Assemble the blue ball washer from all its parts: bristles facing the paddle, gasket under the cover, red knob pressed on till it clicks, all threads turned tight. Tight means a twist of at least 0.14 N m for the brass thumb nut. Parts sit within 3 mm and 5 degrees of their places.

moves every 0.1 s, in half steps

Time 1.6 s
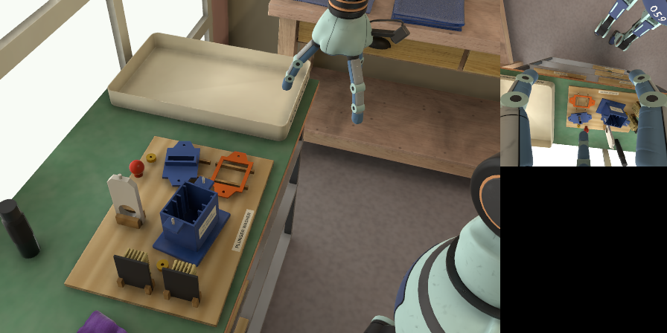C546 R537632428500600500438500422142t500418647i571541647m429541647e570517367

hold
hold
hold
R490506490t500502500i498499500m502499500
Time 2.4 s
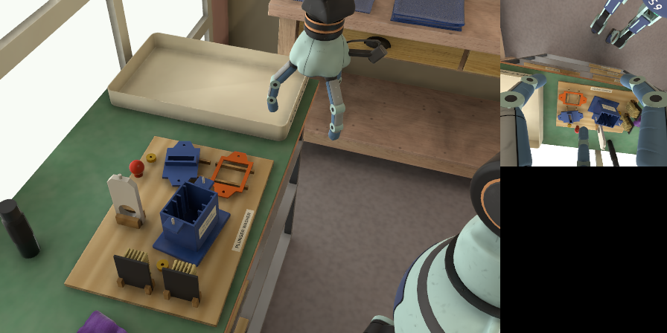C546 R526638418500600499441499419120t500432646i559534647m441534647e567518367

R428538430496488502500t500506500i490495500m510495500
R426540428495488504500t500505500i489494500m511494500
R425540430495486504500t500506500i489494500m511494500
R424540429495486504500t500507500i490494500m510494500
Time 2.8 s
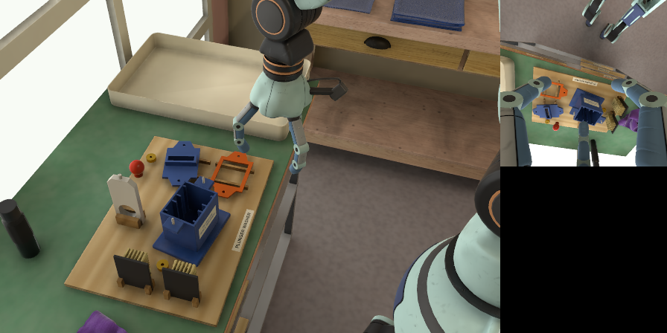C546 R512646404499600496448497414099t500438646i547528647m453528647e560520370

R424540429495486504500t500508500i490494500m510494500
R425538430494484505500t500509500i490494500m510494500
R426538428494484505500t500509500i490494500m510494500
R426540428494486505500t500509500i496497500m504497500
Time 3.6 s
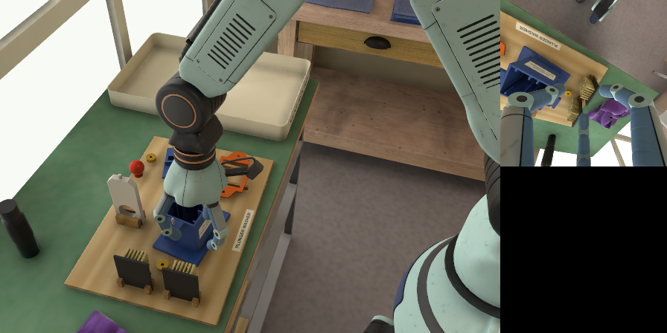C546 R479663373497599489468489406058t500460646i531518646m469518646e534532368

R438544443496492505500t500510498i489494497m511494497
R461540465498494503500t500501500i505503501m495503501
R484534485t500499501
R495520496
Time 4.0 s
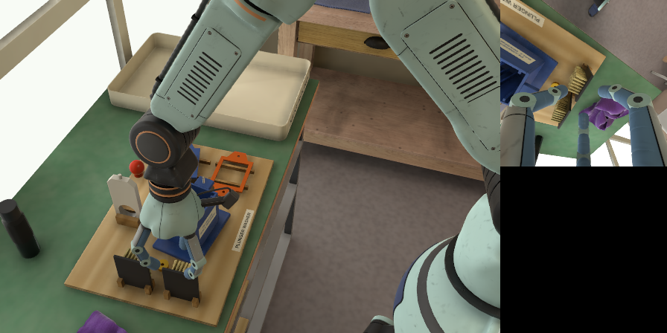C546 R470672365497599487473487405052t500464646i529517646m471517646e524540366

R500506500499500502500
hold
hold
hold
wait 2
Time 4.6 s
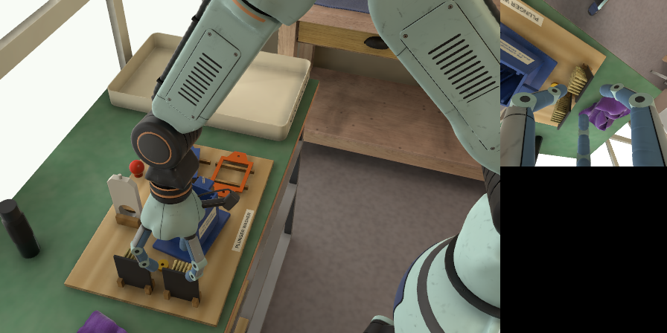C546 R470673365496599486473486405058t500463647i532518646m468518646e523540367

R503518500
R506536499
R504542498
R501538496
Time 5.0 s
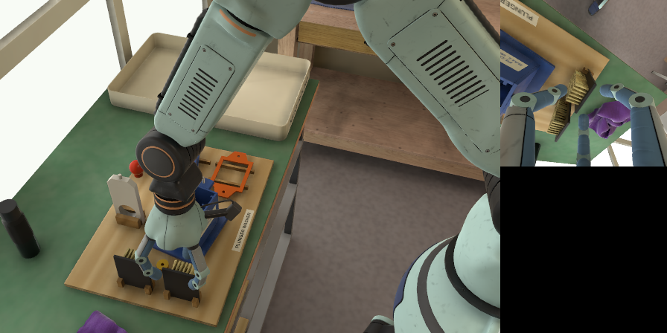C546 R471679364496599486473486405058t500463647i532518646m468518646e520543367

R501522496
hold
R500500500
hold
Rt500506501i497498501m504498501
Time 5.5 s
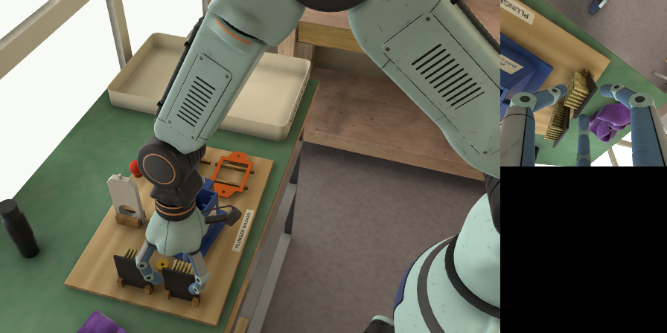C546 R471681364496599486473486405058t500463647i532518646m468518646e519545367

Rm503498501
Rt500507500i497498501m503498501
Rt500508499i496497500m504497500
Ri495497500m505497500
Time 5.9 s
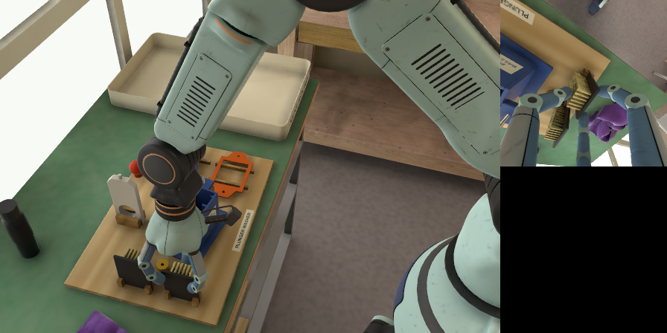C546 R471681364496599487473486405044t500473647i528516647m473516647e519545367

Ri495497499m505497499
Rt500504499i495497499m505497499
Rt500506499i494497499m506497499
Rt500508498i495497499m505497499
Rt500509497i497497499m503497499
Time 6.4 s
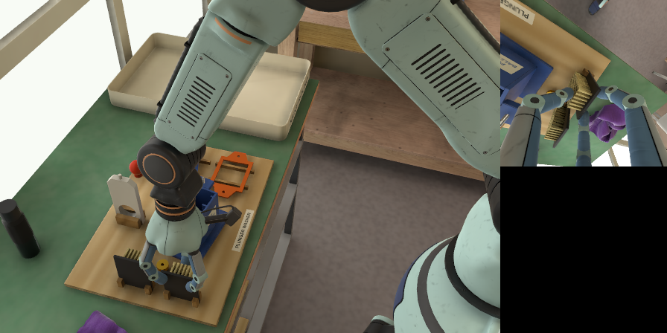C546 R471681364496599487473486405040t500474647i525515648m475515648e519545367

hold
Rt500509496i498497499m502497499
hold
hold
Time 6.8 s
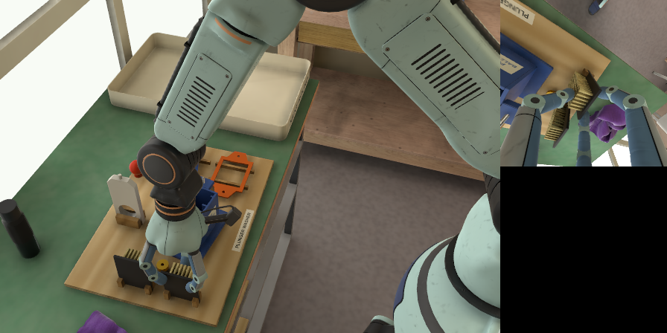C546 R471681364496599487473486405040t500476646i525516648m475516648e519545367

R500490500
R500476500
R500460500
R502446501500502500500
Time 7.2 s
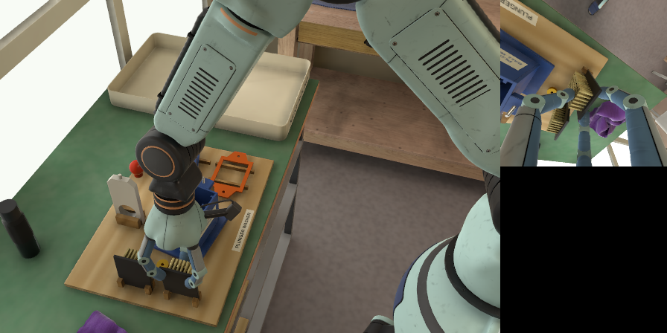C546 R471678364496599487473486405040t500476646i525516648m475516648e521542367

R500424507500506500500
R498406519500508500500
R498408542500510500500
R496420565498512499500
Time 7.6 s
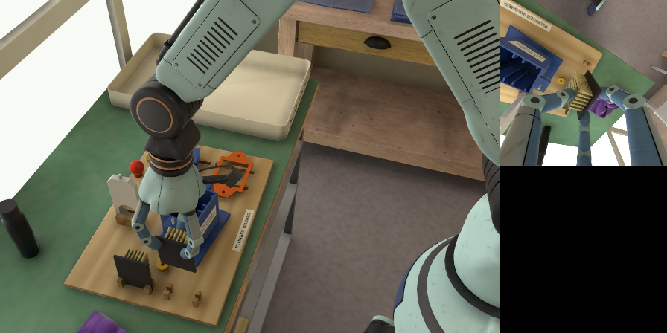C546 R471658369495599487467486407040t500476646i525516648m475516648e533533366

R493446585498514499500
R491474597501512498500
R493502588501510498500
R495522569500508500500
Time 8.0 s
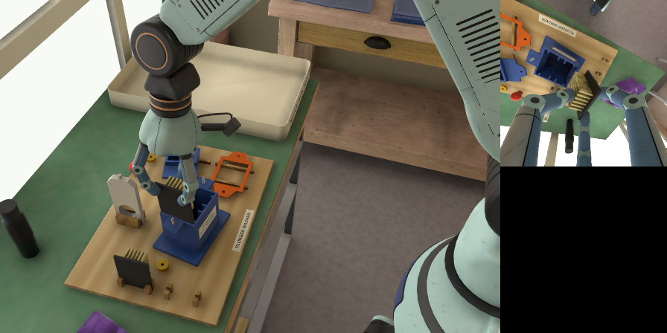C546 R469651388494599487459486410040t500476646i525516648m475516648e535533373

R496528538
R499526512
R500514500
hold
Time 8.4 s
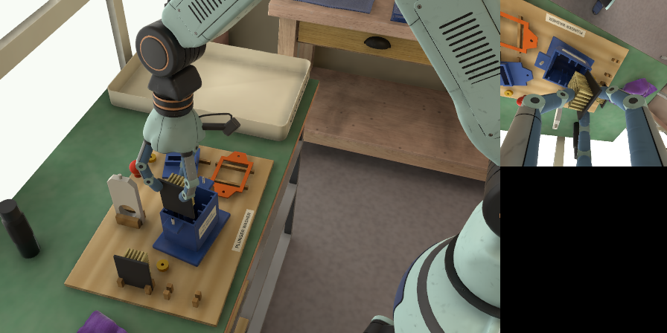C546 R469656393494599487457485411040t500476646i525516648m475516648e532536376

R500500500
hold
hold
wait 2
R502506501496500502500
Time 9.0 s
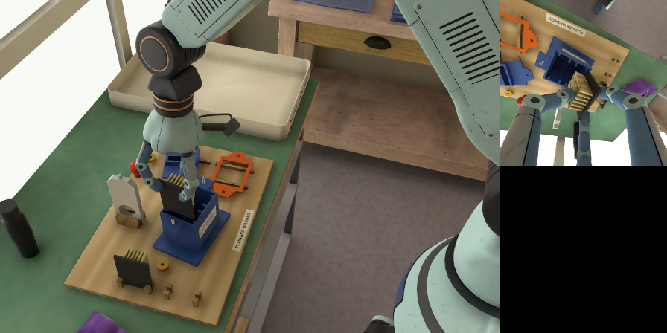C546 R469656393494599487457486411040t500476646i525516648m475516648e532536376

R502512504489500504500
R499510504
hold
R500502500
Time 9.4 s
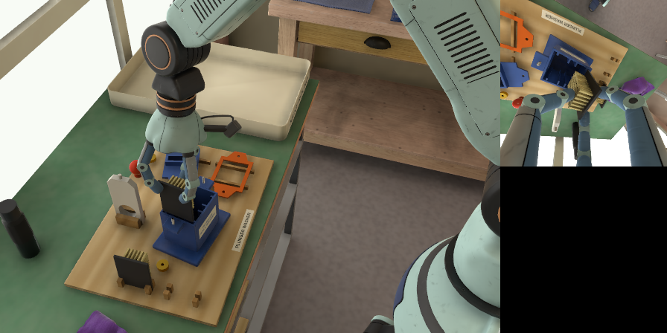C546 R469658393492598482458481412040t500476646i525516648m475516648e531537378

hold
R500506500
R500510500
R500510500
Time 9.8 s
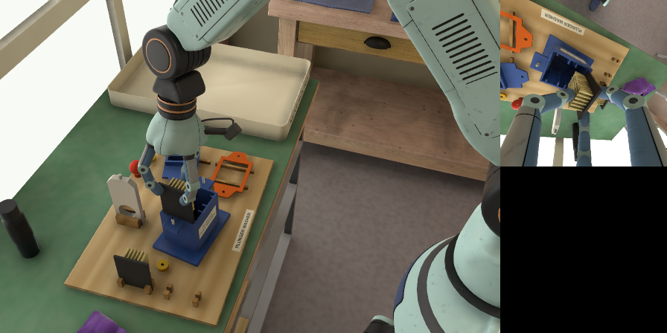C546 R469660393492598482458481412040t500476646i525516648m475516648e531538378

R500508500
R500506500
hold
hold
hold
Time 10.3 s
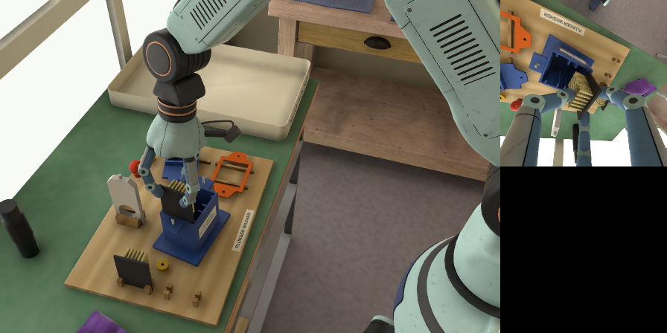C546 R469661393492598482458481412040t500476646i525516648m475516648e530538379

R500516500
R501536498
R498550499
R498554499
